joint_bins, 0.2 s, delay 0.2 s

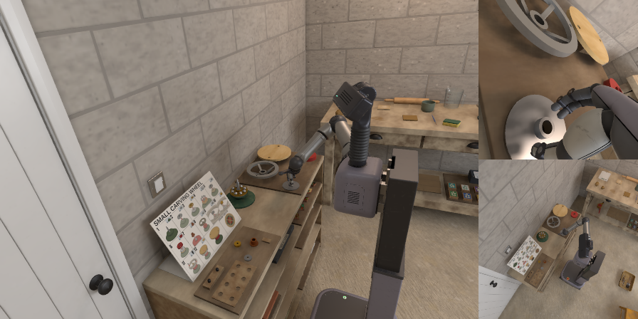R joints 127 62 27 124 -127 -76 128, 429 -301 41, 0 0 -100, 50 -87 0, 46, tips 13 10 105, 20 69 106, 5 68 106, -9 34 55. Torso joints 783. Base. Camera -53 1057 976, 45 -76 -47, -88 -46 -11

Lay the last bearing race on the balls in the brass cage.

123 127 127 126 125 131 131 118 128 132 128 128 124 128 128 124 128 128 128 128 128 128 128 128
